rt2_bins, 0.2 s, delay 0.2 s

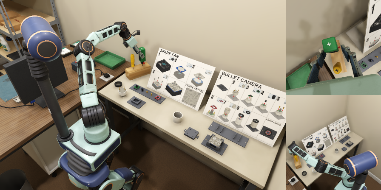R 705 207 188, 46 -19 -87, -41 -91 -2, 64. Base. Camera -424 -647 1008, 61 45 -66, 58 -81 -1

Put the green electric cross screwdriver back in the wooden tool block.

0 117 132 149 128 128 128 137 128 128 128
